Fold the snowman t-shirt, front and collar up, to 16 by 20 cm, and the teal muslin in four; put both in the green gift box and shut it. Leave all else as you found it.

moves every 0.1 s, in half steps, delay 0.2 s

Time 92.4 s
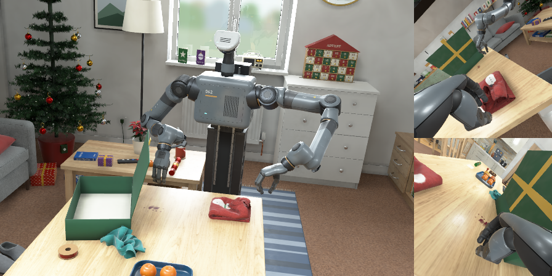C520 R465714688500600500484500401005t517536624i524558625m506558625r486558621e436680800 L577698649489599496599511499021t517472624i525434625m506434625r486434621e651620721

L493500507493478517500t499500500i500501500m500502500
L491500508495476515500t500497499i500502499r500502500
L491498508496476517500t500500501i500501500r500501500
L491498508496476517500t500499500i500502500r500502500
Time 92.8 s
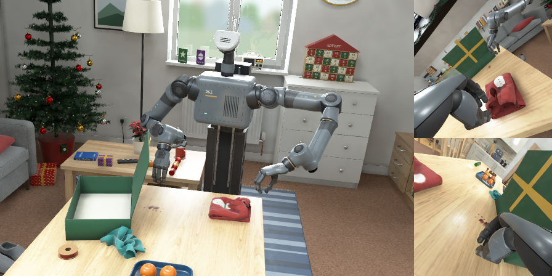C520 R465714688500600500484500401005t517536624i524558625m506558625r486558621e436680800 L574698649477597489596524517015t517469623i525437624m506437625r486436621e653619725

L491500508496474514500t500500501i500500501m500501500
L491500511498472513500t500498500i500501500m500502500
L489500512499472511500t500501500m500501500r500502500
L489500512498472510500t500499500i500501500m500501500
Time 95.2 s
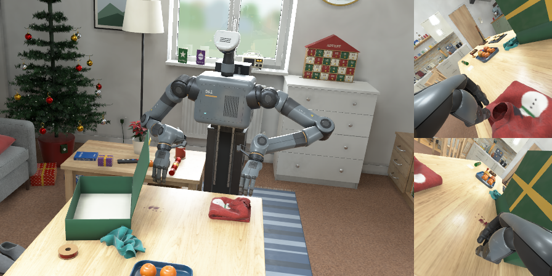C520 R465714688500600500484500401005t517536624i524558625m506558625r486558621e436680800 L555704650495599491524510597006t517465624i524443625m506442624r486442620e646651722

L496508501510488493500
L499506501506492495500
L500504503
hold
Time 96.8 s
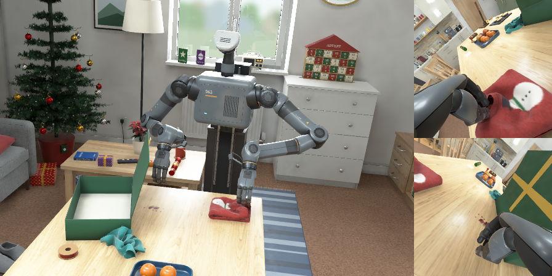C520 R465714688500600500484500401005t517536624i524558625m506558625r486558621e436680800 L554717652501600500514500599003t517463624i524444624m506443624r487443621e640658719

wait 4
L503502503t500502500i500498500m500499500r500499500
Lt500503500i500497500m500497500r500497500
L505502503t500504500i500496500r500497500
L507504505r500497500
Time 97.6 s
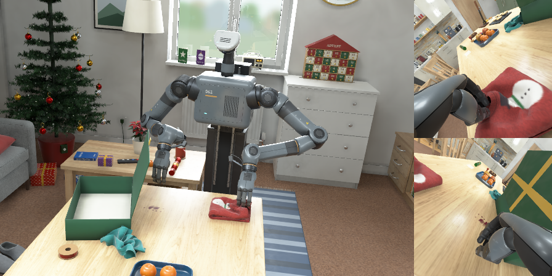C520 R465714688500600500484500401005t517536624i524558625m506558625r486558621e436680800 L554718652501600500514500599004t517464624i524443624m506442624r486442621e640659720

L507504505t500504500i500496500m500496500r500496500
L505504503m500497500r500497500
L505504503t500505500i500495500m500495500r500495500
L508504503t500502500i500498500m500498500r500498500
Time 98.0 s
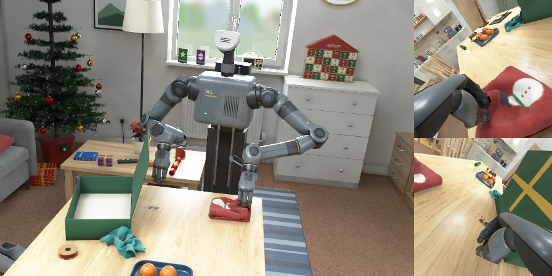C520 R465714688500600500484500401005t517536624i524558625m506558625r486558621e436680800 L555718653501600500514500599013t517468624i525438624m506438624r486438621e641658721

L510504505t500506500i501494500m500494500r500494500
L510504505t500503500i500498500m500497500r500498500
L510504505t500507500i501493500m500493500r499493500
L510504505t500502500i500498500m500498500r500498500
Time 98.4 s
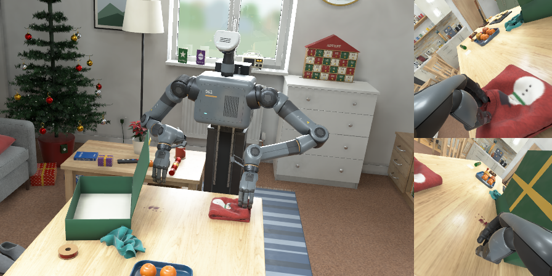C520 R465714688500600500484500401005t517536624i524558625m506558625r486558621e436680800 L556719653501600500514500599023t517473624i525433624m506433624r486433621e642658722

L510504505t500507500i501493500m500493500r499493500
L510504505t500502500i500498500m500498500r500498500
L512504505t500507500i501493500m500493500r499493500
L512504505t500502500i500498500m500498500r500498500
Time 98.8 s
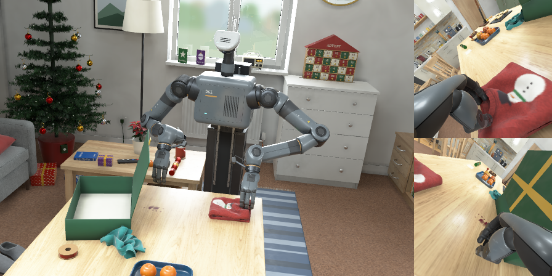C520 R465714688500600500484500401005t517536624i524558625m506558625r486558621e436680800 L558719653501600500514500599034t516478624i526428624m506427624r485427621e643657723

L512504505t500507500i501493500m500493500r499494500
L511504506t500502500i500498500m500499500r500499500
L512504505t500507500i501494500m500494500r499494500
L512504505t500502500i500499500m500499500r500498500
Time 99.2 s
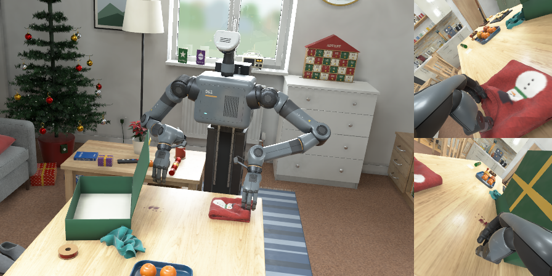C520 R465714688500600500484500401005t517536624i524558625m506558625r486558621e436680800 L561720654501600500514500599046t516484624i526422624m506421625r485422621e645655724

L512504505t500507500i501493500m500493500r499493500
L512504505t500502500i500498500m500498500r500498500
L512502505t500507500i501493500m500493500r499494500
L511502503t500502500i500499500m500498500r500498500
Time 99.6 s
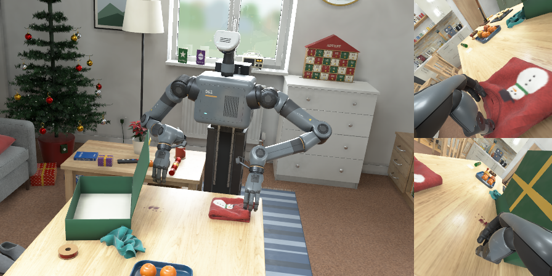C520 R465714688500600500484500401005t517536624i524558625m506558625r486558621e436680800 L563720654501600500514500599055t516489624i527417624m506417625r484417621e646654725

L511502503t501507500i501494500m500494500r499493500
L511502503t501502500i500498500m500498500r500498500
L510502502t500507500i501493500m500493500r499493500
L510502502t500502500i500498500m500498500r500498500
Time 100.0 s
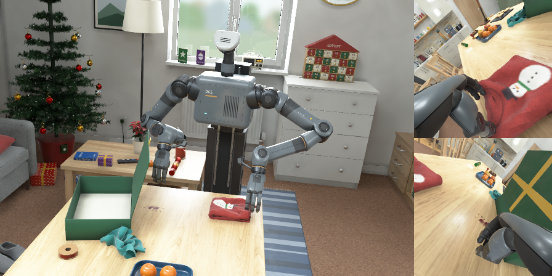C520 R465714688500600500484500401005t517536624i524558625m506558625r486558621e436680800 L565720654501600500514500599065t517494624i527413624m506412625r484412621e647652726

L508502503t500506500i501494500m500494500r499494500
L507502502
Lr500497500
Li500499500m500499500
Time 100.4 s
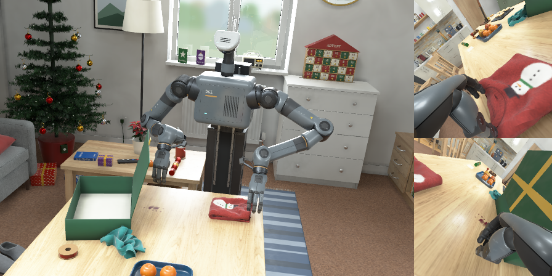C520 R465714688500600500484500401005t517536624i524558625m506558625r486558621e436680800 L567721654501600500514500599077t517500624i528406625m506406625r483406621e648651727

hold
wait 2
L507492505
L511482503
L513474502
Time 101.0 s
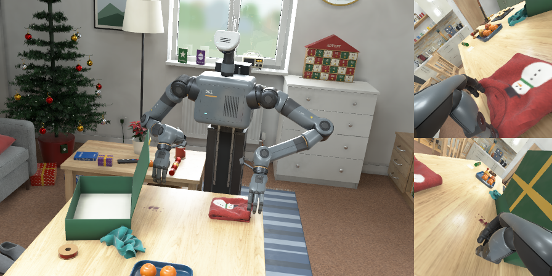C520 R465714688500600500484500401005t517536624i524558625m506558625r486558621e436680800 L567720654501600500514500599080t517501624i528405625m506405625r483405621e648650727

L513470502
L511466503e498480480
L510464502e497480479
L507462502e497482479
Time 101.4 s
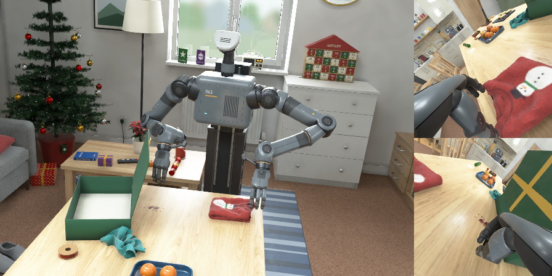C520 R465714688500600500484500401005t517536624i524558625m506558625r486558621e436680800 L569713654501600500514500599080t517501624i528405625m506405625r483405621e651644727

L506460500e497484479
L507460499e494492481
L507460499e494492481
L504464499
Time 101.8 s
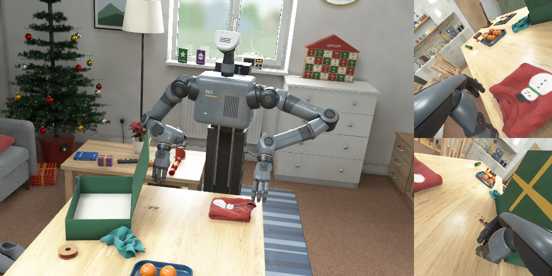C520 R465714688500600500484500401005t517536624i524558625m506558625r486558621e436680800 L570704653501600500514500599080t517501624i528405625m506405625r483405621e652636726

L506466497
L504470499
L504476499
L504488502
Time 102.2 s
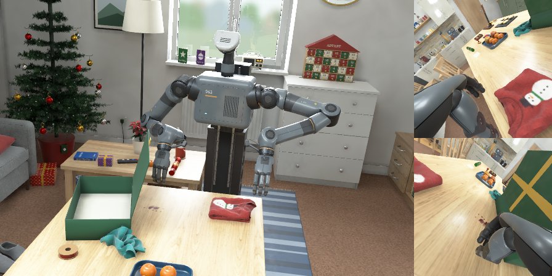C520 R465714688500600500484500401005t517536624i524558625m506558625r486558621e436680799 L570695652501600500514500599080t517501624i528405625m506405625r483405621e653631726

L505496503
hold
hold
hold
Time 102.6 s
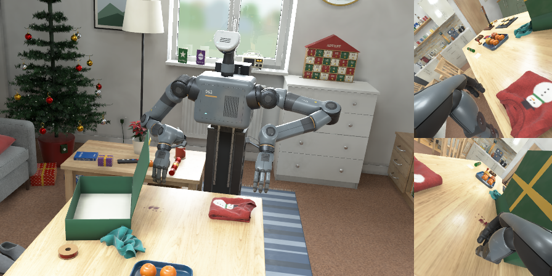C520 R465714688500600500484500401005t517536624i524558625m506558625r486558621e436680799 L570694652501600500514500599080t517501624i528405625m506405625r483405621e653629726

hold
hold
L507500502
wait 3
Re510514472
Re537530478
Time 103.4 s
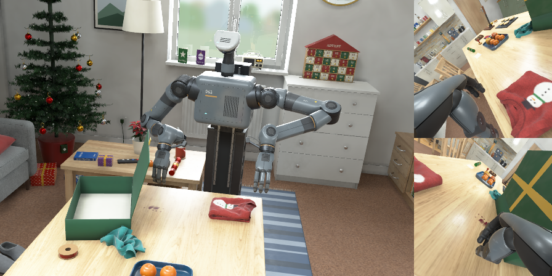C520 R465714688500600500484500401005t517536624i524558625m506558625r486558621e436680799 L570694652501600500514500599080t517501624i528405625m506405625r483405621e653629726

Re558540481
Re566542478
Re569540476
Re572536473
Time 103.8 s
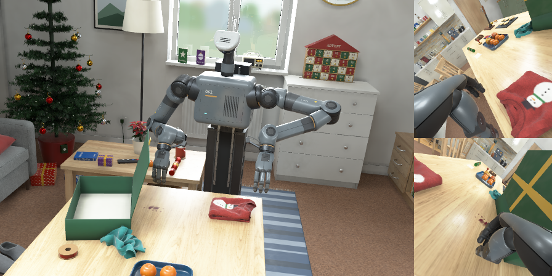C520 R465714688500600500484500401005t517536624i524558625m506558625r486558621e448686801 L570694652501600500514500599080t517501624i528405625m506405625r483405621e653629726

Re573530470
Re557524468
R500504503501500501500
hold
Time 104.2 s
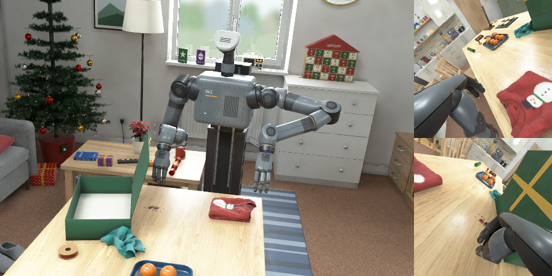C520 R465714688500600500484500401005t517536624i524558625m506558625r486558621e463692802 L570694652501600500514500599080t517501624i528405625m506405625r483405621e653629726

R500502503
hold
hold
B501500503
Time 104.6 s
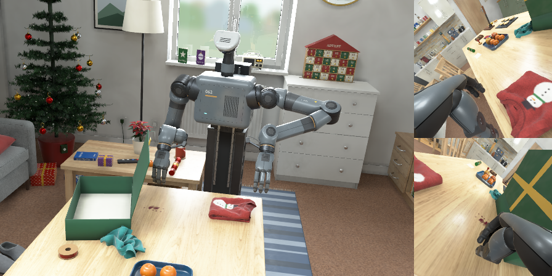C520 R465714688500600500485500401005t517536624i524558625m506558625r486558621e464692801 L570694652501600500514500599080t517501624i528405625m506405625r483405621e653629726

B505500514
B510500531
L507504502500498500500 B516501548
R504502499 B520501560
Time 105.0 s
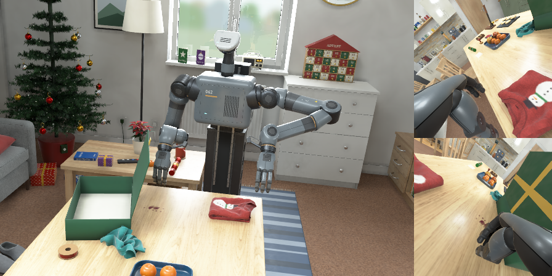C520 R468714683500600500489500401005t517536624i524558625m506558625r486558621e463692796 L575694652501600500510500599080t517501624i528405625m506405625r483405621e655629728

B522501565
L507500502 B521502563
L505498506 B520501558
R500502506 B516501546
